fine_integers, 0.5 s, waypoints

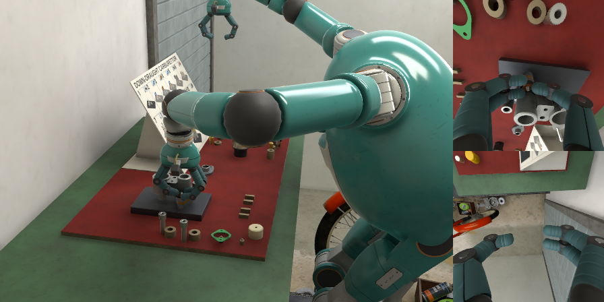R 540 -526 297, 1 0 -100, 100 1 1, 42, tips 0 -30 129, 12 29 130, -12 29 130. L 472 243 61, 3 -10 -99, 100 8 2, 7, tips 0 13 129, 12 -10 130, -12 -12 131. Base. Camera 188 1229 610, 16 -91 -39, -98 -18 2
53991,-52593,29747,22066,22263,55,4244,0,-3036,12895,1152,2897,13027,-1152,2940,13042,47235,24278,6051,20653,22381,-824,736,0,1339,12919,1152,-998,12996,-1151,-1216,13063,0,0,0

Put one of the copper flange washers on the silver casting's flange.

54018,-52521,29768,22145,22341,91,4112,0,-3002,12899,1151,2887,13036,-1151,3002,13062,47222,24309,6140,20652,22384,-821,1316,0,1593,12930,1152,-1248,12996,-1152,-1466,13058,-62,-49,2
